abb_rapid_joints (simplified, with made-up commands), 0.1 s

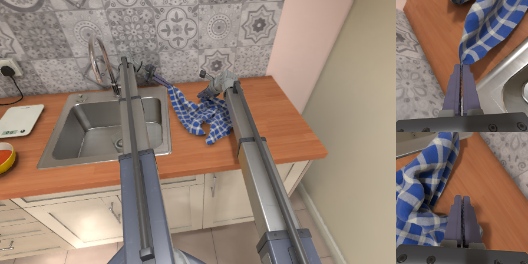R joints -41 229 232 31 -56 111, 737 561 979, 14 69 -71, 96 7 27, 2. L joints 53 232 231 48 -94 39, 700 741 986, 54 -50 -67, -82 -16 -54, 2. Torso joints 659. Camera 26 51 1611, 56 41 -72, 59 -81 0
T_ROB_R: MoveAbsJ [-40.9,229.4,232.4,31.3,-55.6,110.8], v10, fine, tool0;
T_ROB_R: g_MoveTo 2.3;
T_ROB_L: MoveAbsJ [53.0,231.7,231.4,47.6,-94.2,38.8], v10, fine, tool0;
T_ROB_L: g_MoveTo 2.4;
Set_torso [658.6];

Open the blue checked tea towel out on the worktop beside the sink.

T_ROB_R: g_MoveTo 42.3;
T_ROB_L: MoveAbsJ [53.0,231.7,231.4,47.7,-94.2,38.9], v10, fine, tool0;
T_ROB_L: g_MoveTo 0.4;
